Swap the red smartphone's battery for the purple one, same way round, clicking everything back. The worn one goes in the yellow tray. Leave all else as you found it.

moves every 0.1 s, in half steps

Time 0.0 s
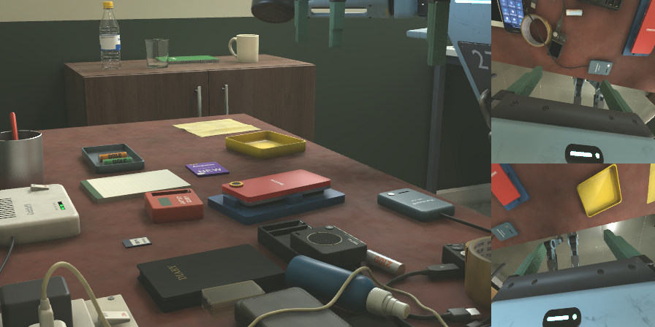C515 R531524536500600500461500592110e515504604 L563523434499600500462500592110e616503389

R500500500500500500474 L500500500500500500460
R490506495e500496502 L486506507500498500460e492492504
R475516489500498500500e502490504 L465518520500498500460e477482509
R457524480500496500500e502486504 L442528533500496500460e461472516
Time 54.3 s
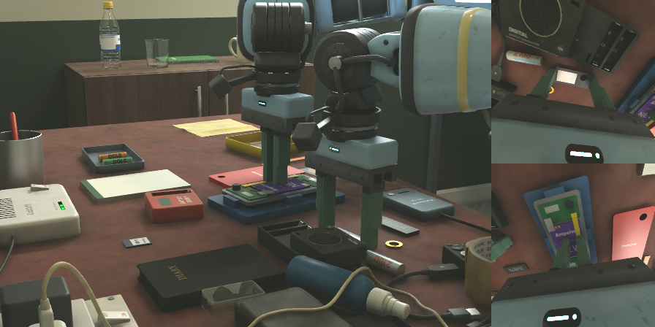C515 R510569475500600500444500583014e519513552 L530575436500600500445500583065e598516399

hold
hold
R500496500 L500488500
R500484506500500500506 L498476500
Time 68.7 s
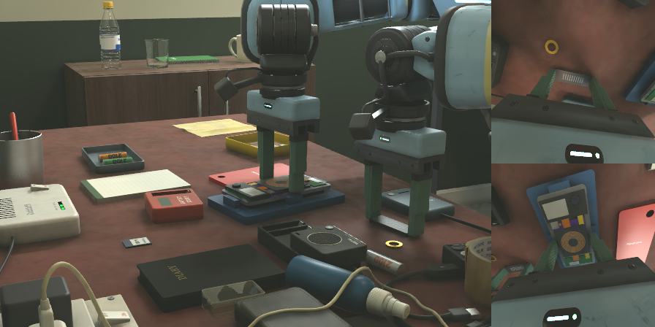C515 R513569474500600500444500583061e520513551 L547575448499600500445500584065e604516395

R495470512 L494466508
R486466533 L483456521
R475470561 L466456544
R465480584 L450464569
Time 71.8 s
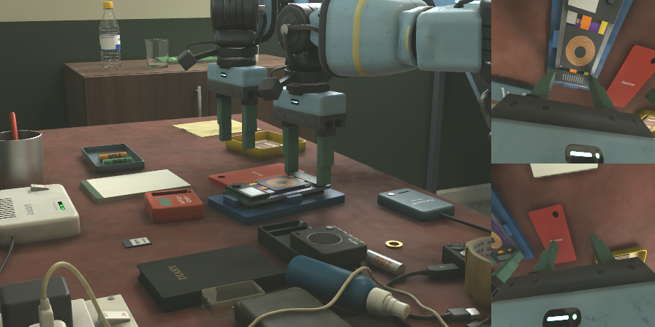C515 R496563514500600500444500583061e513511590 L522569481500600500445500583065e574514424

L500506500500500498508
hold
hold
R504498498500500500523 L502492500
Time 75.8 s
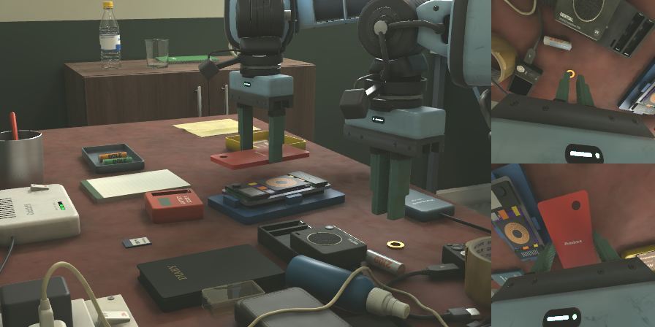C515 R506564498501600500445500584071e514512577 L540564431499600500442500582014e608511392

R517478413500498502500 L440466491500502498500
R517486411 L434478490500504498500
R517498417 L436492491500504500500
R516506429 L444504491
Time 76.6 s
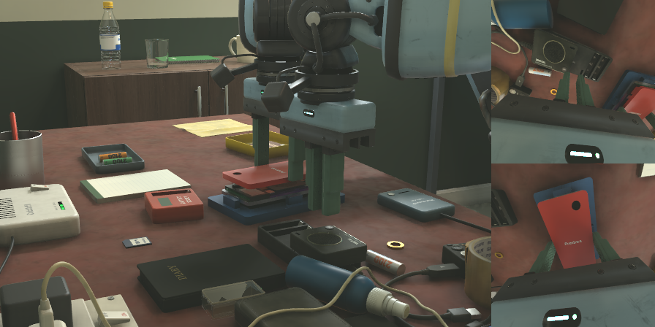C515 R511565473500600500444500583071e520511550 L521563428500600500445500584014e594510401

L500500502
hold
hold
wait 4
L524498503500500500515
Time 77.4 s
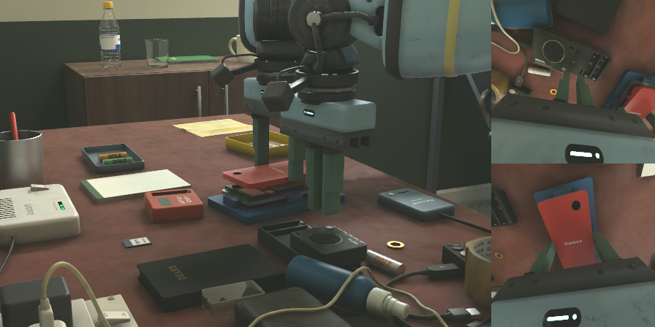C515 R511565473500600500444500583071e520511550 L522563429500600500445500584014e594510401

L548496507e531494476
L570500510e548496467
L579508512e556502465
L574524510
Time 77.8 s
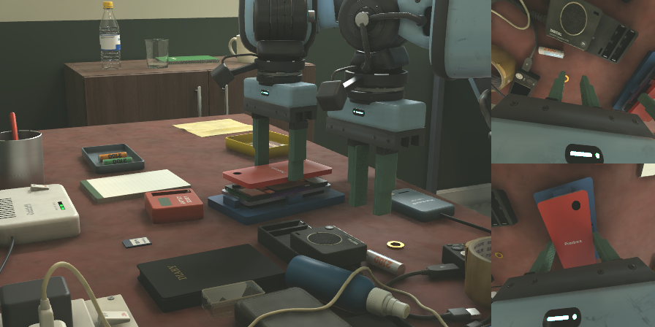C515 R511564473500600500444500583071e520511550 L537564431499600500445500584029e604510394

L558532509500500498500
L536534506
L516530503
L506518500
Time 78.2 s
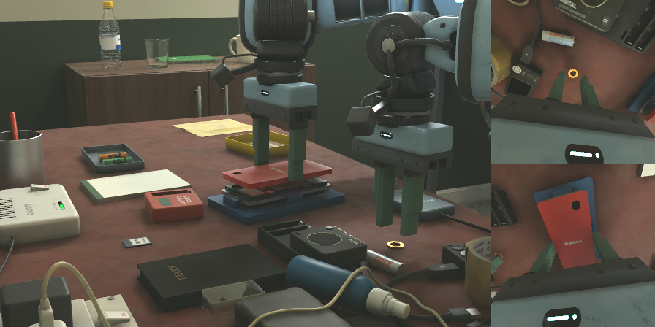C515 R511564473500600500444500583071e520511550 L544571432500600500445500583029e610513392

hold
hold
R498506500 L502512500500496500500
R496514500 L504524500500492500500
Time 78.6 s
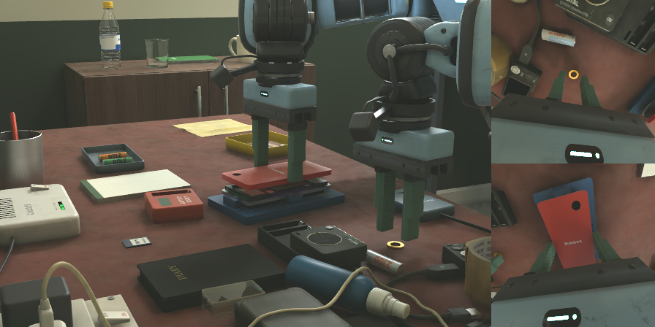C515 R511565473500600500444500583071e520511550 L544573432500600500443500582029e610514392

R498514500 L504524500
R500508498 L502514500
L500508500
R500502500 L500506500
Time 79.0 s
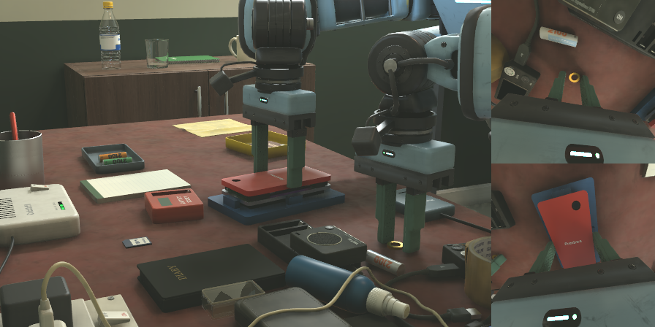C515 R511567473500600500444500583071e520512550 L545576432500600500442500581029e610516392

L500504502
hold
L500502500
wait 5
R500504500
R500508500
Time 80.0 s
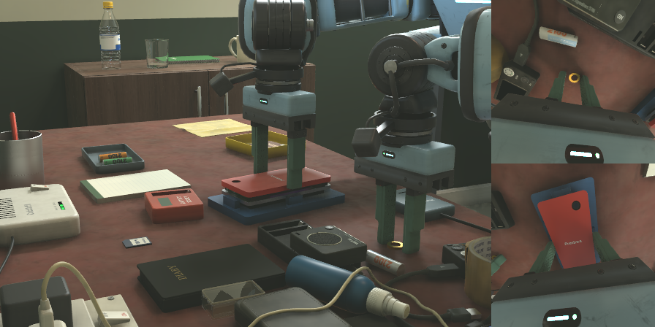C515 R511568473500600500444500583071e520513550 L545576432500600500442500581029e610516392

R500512500
R500514500
hold
hold
hold
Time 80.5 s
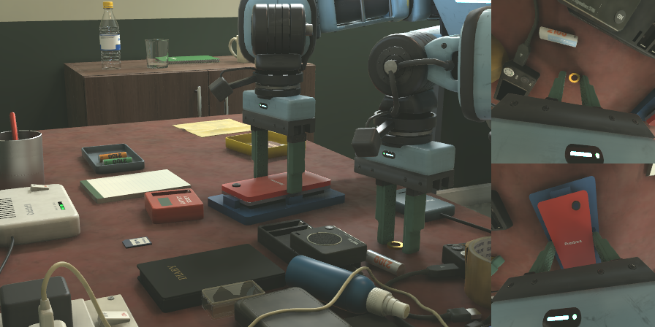C515 R511569473501600500444500583071e520514550 L545576432500600500442500581029e610516392

R500506500500500502514 L500502500500500500485
R500506500500500502508
L500502500
hold
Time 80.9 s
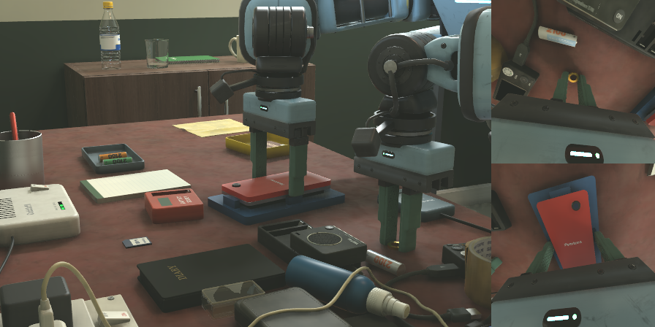C515 R511570473500600500444500583079e520514550 L544576432500600500442500581019e610516392

R500494500 L500494498
R500482500 L500482498500500498494
R498468506 L492468506
R495458516 L479460517e475478509
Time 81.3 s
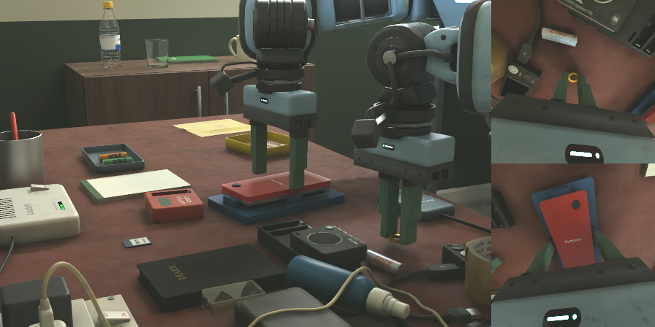C515 R511566473500600500444500583079e520512551 L544572432501600500442500581019e609515392

R490452534 L458458534
R485452553 L437466549500502500500
R480458569 L425476560
R480464577 L421480562
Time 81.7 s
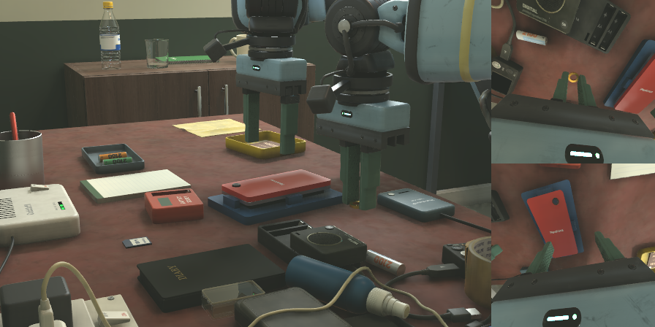C515 R508556484499600500444500583079e516507561 L532565442501600500443500582019e596512400

R480468581 L420486564500502502500
R479474583502500498500 L420492564e428490570
R479478583 L421496562e432488576
R477480583 L419500562500502502500
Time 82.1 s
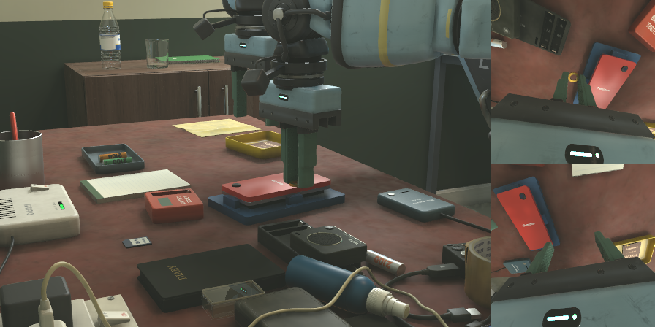C515 R503550502500600500444500583079e513505579 L514562456501600500444500583019e579510415

R478482579 L423504560
R480486573 L431508556
R485490559 L446510543498502502500
R490492542 L462514528
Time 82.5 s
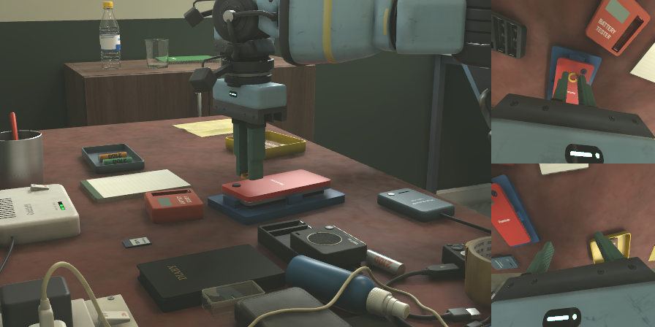C515 R499547518500600500444500583079e513504593 L499564468501600500445500583019e568510434

R495496524 L477512515
R497498510
L498502500
hold
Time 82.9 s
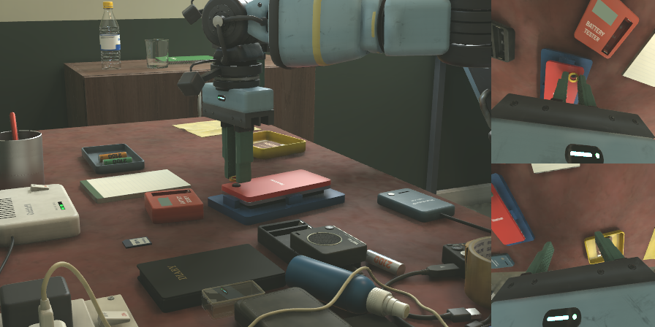C515 R498546521500600500444500583079e514504596 L496565469500600500445500583019e567510439

hold
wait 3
L500504500
L500508502
L500508502
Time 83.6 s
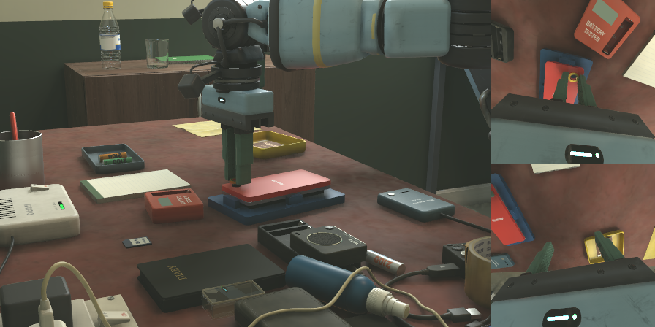C515 R498546521500600500444500583079e514504596 L496566470500600500445500584019e567511439

L500506500500500500515
L500502500500500500508
hold
hold
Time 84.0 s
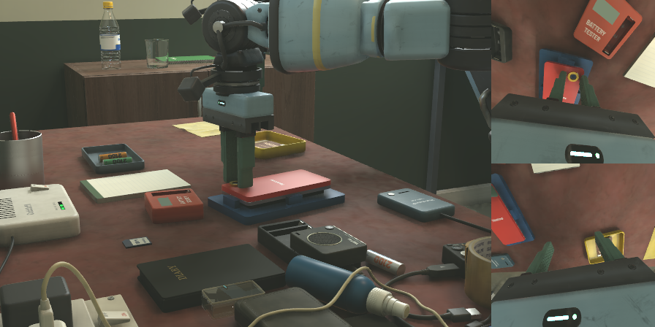C515 R498546521500600500444500583079e514504596 L496567470500600500445500584027e567511439

hold
L500494500
L502488498
L507490484
L514496471
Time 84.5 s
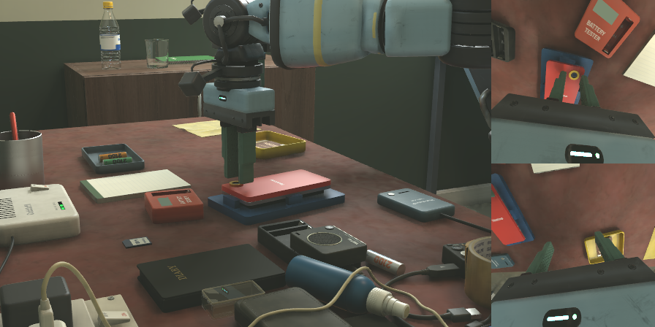C515 R498546521500600500444500583079e514504596 L497565469500600500445500584027e567511437

L509504476
L504508492
L500512500
L500512500
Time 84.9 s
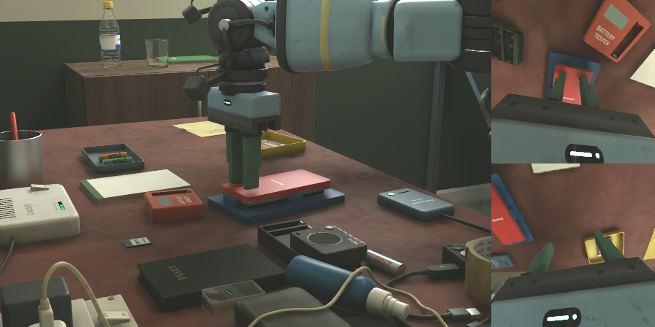C515 R498546521500600500444500583079e514504596 L498567466500600500445500584026e568512434

L500510500
Le502498498
hold
hold
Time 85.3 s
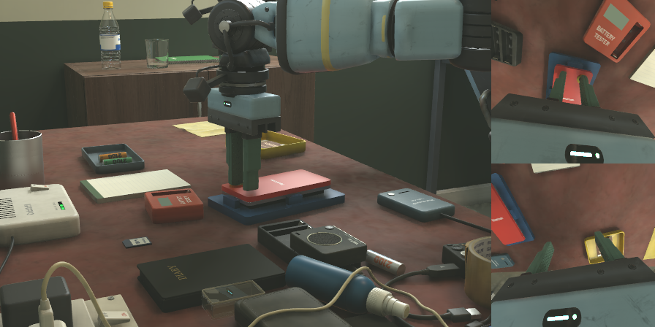C515 R498546521500600500444500583079e514504596 L498567466499600500445500584026e569511434

L500496500
L500482500500500498513
L502462498
L508448494
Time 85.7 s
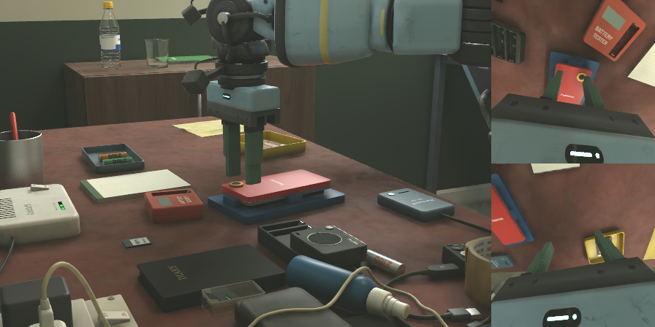C515 R498546521500600500444500583079e514504596 L498563465500600500445500584039e568509434

L517436485
L525432475
L534440470e525468453
L536452468e527472453
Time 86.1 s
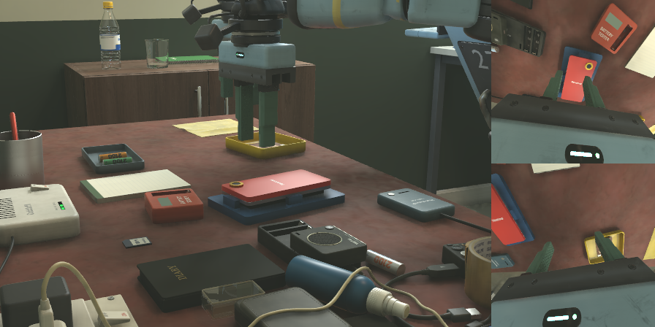C515 R498546521500600500444500583079e514504596 L504549461500600500445500584039e572503426

L529468474
L521482483
L511492491
hold
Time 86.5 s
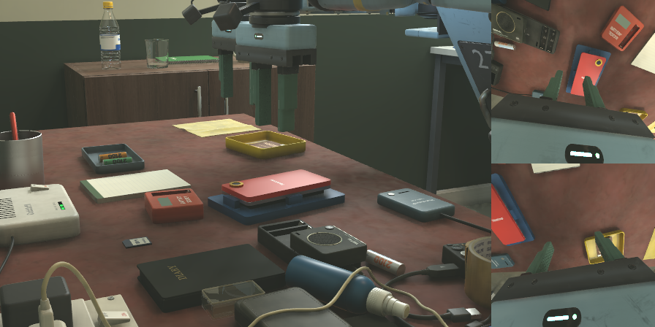C515 R498546521500600500444500583079e514504596 L509544457500600500445500584039e576500420

hold
hold
hold
hold
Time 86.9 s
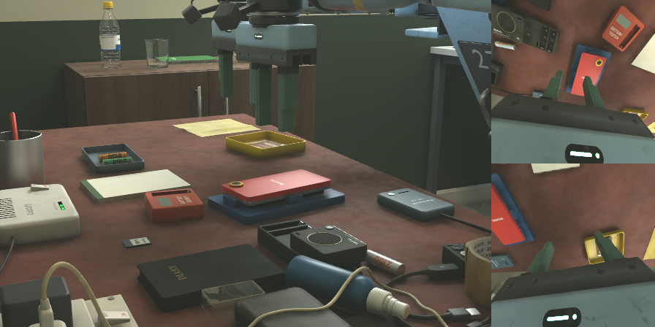C515 R498546521500600500444500583079e514504596 L509544457500600500445500584039e576500420

hold
hold
hold
hold
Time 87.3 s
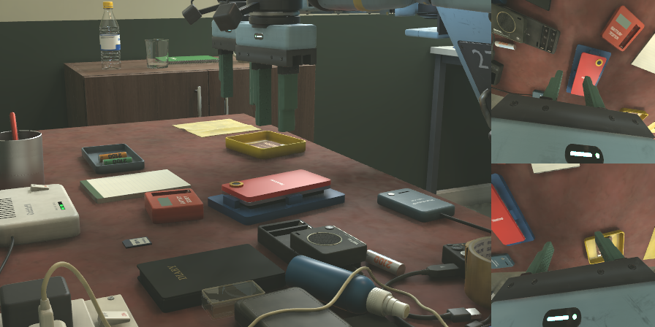C515 R498546521500600500444500583079e514504596 L509544457500600500445500584039e575500420

done
